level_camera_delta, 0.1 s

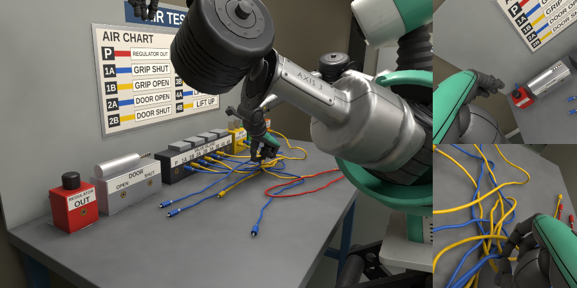R 146 349 1024, -11 99 11, 75 1 66, 0, tips 18 38 106, 20 53 107, 7 45 63, -10 43 56, -22 42 51. L -86 -84 644, 0 100 0, 83 0 -56, 96, tips 15 12 123, 21 -106 124, 4 -106 125, -13 -107 122, -28 -104 102. Base. Camera 404, 0 27 96, 100 0 0

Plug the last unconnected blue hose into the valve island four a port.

R503501502500501500500t501512493i501490494m500500500r500500500l501500500 L500500500 B500500500
